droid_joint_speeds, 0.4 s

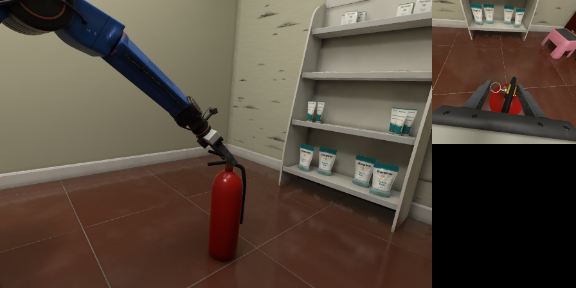R joints -102 59 64 130 -22 66, 112 1044 429, 14 69 -71, 98 -21 -1, 72. Camera 784 392 710, -74 63 -23, 64 77 6

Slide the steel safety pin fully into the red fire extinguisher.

[0.00, 0.00, 0.01, -0.06, 0.01, 0.04, 0.14]
